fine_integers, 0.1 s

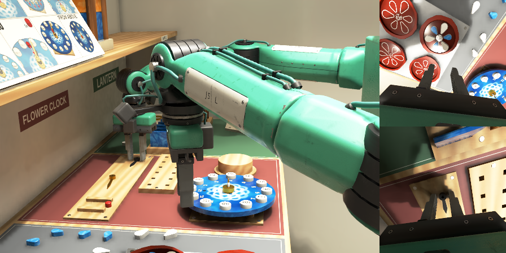R 739 -152 21, 0 0 -100, -99 10 0, 26. L 508 352 137, 0 0 -100, 28 -96 0, 36. Base. Camera 381 1021 435, 17 -95 -26, -99 -16 -3
73947,-15197,2062,-21067,23292,70,2604,50830,35155,13677,-31096,-4362,34,3611,0,0,0

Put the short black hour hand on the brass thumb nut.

73906,-15289,1861,-21065,23289,70,2604,50837,35157,13672,-31096,-4362,35,3611,7,-4,-2
